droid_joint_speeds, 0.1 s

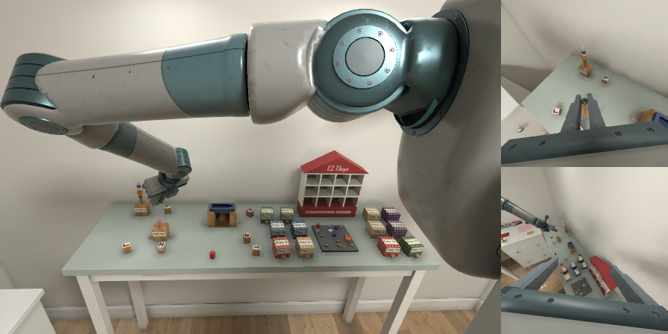R joints 68 32 -35 123 -92 87 18, 541 -32 598, 23 72 -65, 91 -40 -13, 128. L joints -21 85 -21 107 21 -54 -72, 431 724 164, 37 51 -78, 80 -60 0, 15. Torso joints 922. Base. Camera -265 318 662, 90 11 -43, 13 -99 4

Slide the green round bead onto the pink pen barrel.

[0.01, 0.00, 0.00, 0.00, 0.00, 0.00, 0.00, 0.00, -0.13, -0.12, 0.22, -0.05, 0.00, -0.02, -0.14, 0.89, -0.003, 0.000, 0.000, 0.00]
